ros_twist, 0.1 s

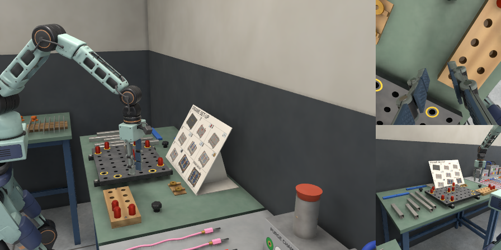R 486 -319 925, 1 0 -100, -74 -68 -1, 34. Base. Camera 215 -1489 1454, 37 88 -29, 92 -39 -1

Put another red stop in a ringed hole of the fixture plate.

twist: {linear: {x: -0.172, y: -0.176, z: -0.025}, angular: {x: 0.00, y: 0.00, z: 0.00}}
gripper: {position: 0.034}
cmd_vel: {linear: {x: 0.000, y: 0.000}, angular: {z: 0.00}}
